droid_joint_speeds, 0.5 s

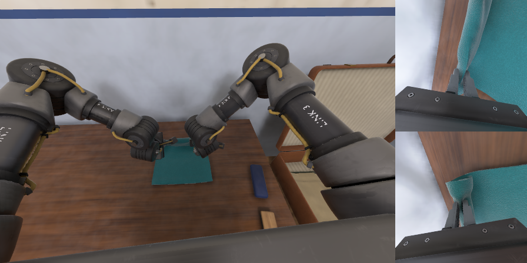R joints 101 -3 -127 115 -66 -46 117, 532 -42 200, 67 10 -74, -74 1 -67, 10. L joints 99 13 -127 123 -63 -52 106, 532 124 198, 67 -9 -74, -74 0 -67, 12. Torso joints 696. Base. Head -6 49. Camera 128 -7 730, 66 -7 -75, -10 -100 0

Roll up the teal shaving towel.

[-0.05, -0.21, -0.16, 0.06, -0.29, -0.24, 0.50, 0.94, -0.07, -0.21, -0.16, 0.07, -0.37, -0.32, 0.59, 0.94, 0.003, 0.000, 0.000, 0.000, 0.00, 0.00]
